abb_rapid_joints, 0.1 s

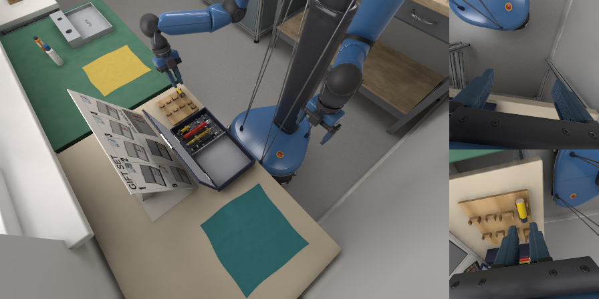R joints 15 8 93 21 -106 -100, 474 -239 80, 0 36 -93, -100 0 0, 20. L joints 21 -23 137 0 -114 -21, 265 286 141, 0 0 -100, 0 100 0, 94. Torso joints 753. Base. Camera 715 410 754, -26 -37 -89, -78 63 -3
T_ROB_R: MoveAbsJ [14.8,8.2,92.9,21.3,-105.8,-99.9], vmax, fine, tool0;
T_ROB_R: g_MoveTo 19.7;
T_ROB_L: MoveAbsJ [20.7,-22.9,137.1,0.0,-114.2,-20.7], vmax, fine, tool0;
T_ROB_L: g_MoveTo 94.0;
Set_torso [752.7];
Set_base [0.0,0.0,0.0];

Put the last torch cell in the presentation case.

T_ROB_R: MoveAbsJ [14.7,7.9,91.8,21.1,-104.4,-100.3], vmax, fine, tool0;
Set_base [0.1,0.2,0.0];
